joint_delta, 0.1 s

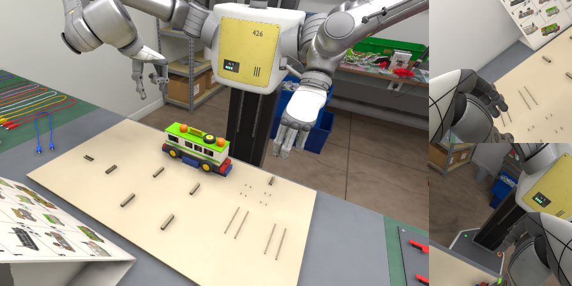R joints 101 60 -100 101 -41 91 56, 451 -164 215, 0 0 -100, -99 12 0, 38, tips 12 13 134, 16 88 136, 7 47 80, -11 43 71. L joints 134 81 -134 135 -114 48 -95, 473 256 185, 0 0 -100, -100 0 0, 33, tips 14 -26 134, 26 -75 135, 7 -75 135, -11 -44 71. Torso joints 649. Base. Camera 943 293 505, -73 -35 -59, -47 88 6

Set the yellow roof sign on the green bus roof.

done
